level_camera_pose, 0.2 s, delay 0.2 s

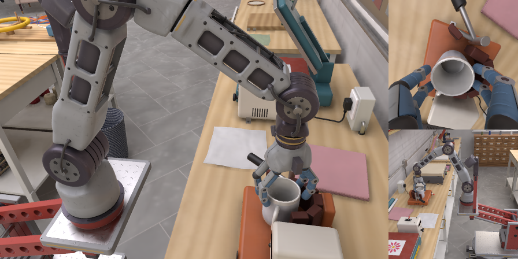R 175 544 500, 1 100 0, 99 -1 16, 80, tips 19 -50 147, 18 46 147, -18 46 147, -18 -45 147. Base. Camera 693, -3 58 82, 100 6 0
R544636375501600500599499516080t500500500i500500500m500500500r500500500 B500500500

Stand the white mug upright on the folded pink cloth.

R544636375501600500599499516074t500507500i500501500m500493499
